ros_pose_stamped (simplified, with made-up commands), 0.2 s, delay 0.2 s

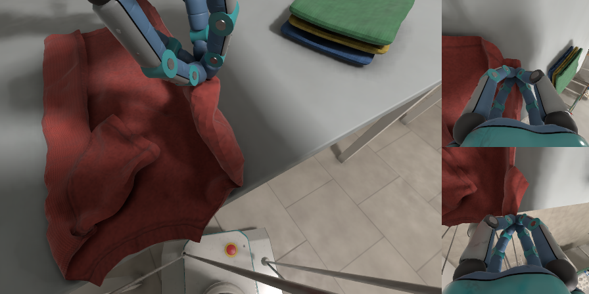R 277 -10 136, 5 -28 -96, -40 -88 24, 0, tips 0 -8 123, 6 0 124, 0 5 124, -6 0 122. L 543 85 82, 27 -56 -79, 83 -27 48, 1, tips 0 7 124, 8 0 123, 0 -8 123, -8 0 124. Base. Head -8 60. Camera 143 -9 236, 49 -7 -87, -14 -99 0
right_pose: {position: {x: 0.2768, y: -0.0104, z: 0.1355}, orientation: {x: 0.969, y: -0.199, z: 0.055, w: 0.134}}
right_gripper: {position: 0.0000}
right_thumb: {thumb_x: 0.0000, thumb_y: -0.0085, thumb_z: 0.1228}
right_index: {index_x: 0.0064, index_y: 0.0000, index_z: 0.1244}
right_middle: {middle_x: 0.0000, middle_y: 0.0045, middle_z: 0.1243}
right_ring: {ring_x: -0.0057, ring_y: 0.0000, ring_z: 0.1216}
left_pose: {position: {x: 0.5429, y: 0.0854, z: 0.0819}, orientation: {x: 0.797, y: 0.507, z: -0.038, w: 0.325}}
left_gripper: {position: 0.0012}
left_thumb: {thumb_x: 0.0000, thumb_y: 0.0071, thumb_z: 0.1241}
left_index: {index_x: 0.0082, index_y: 0.0000, index_z: 0.1230}
left_middle: {middle_x: 0.0000, middle_y: -0.0075, middle_z: 0.1230}
left_ring: {ring_x: -0.0083, ring_y: 0.0000, ring_z: 0.1242}
base: {forward: 0.0000, left: 0.0000, turn_left: 0.000}
head: {pan: -0.138, tilt: 1.048}

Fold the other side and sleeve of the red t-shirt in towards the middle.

right_pose: {position: {x: 0.2764, y: -0.0203, z: 0.1349}, orientation: {x: 0.965, y: -0.220, z: 0.051, w: 0.136}}
right_thumb: {thumb_x: 0.0000, thumb_y: 0.0192, thumb_z: 0.1010}
right_index: {index_x: -0.0305, index_y: 0.0000, index_z: 0.0863}
right_middle: {middle_x: 0.0000, middle_y: -0.0336, middle_z: 0.0850}
right_ring: {ring_x: 0.0278, ring_y: 0.0000, ring_z: 0.0893}
left_pose: {position: {x: 0.5459, y: 0.0634, z: 0.0816}, orientation: {x: 0.809, y: 0.490, z: -0.043, w: 0.320}}
left_gripper: {position: 0.0000}
left_thumb: {thumb_x: 0.0000, thumb_y: -0.0234, thumb_z: 0.0997}
left_index: {index_x: -0.0283, index_y: 0.0000, index_z: 0.0886}
left_middle: {middle_x: 0.0000, middle_y: 0.0291, middle_z: 0.0886}
left_ring: {ring_x: 0.0306, ring_y: 0.0000, ring_z: 0.0867}
base: {forward: 0.0004, left: -0.0030, turn_left: 0.050}
head: {pan: -0.137, tilt: 1.046}
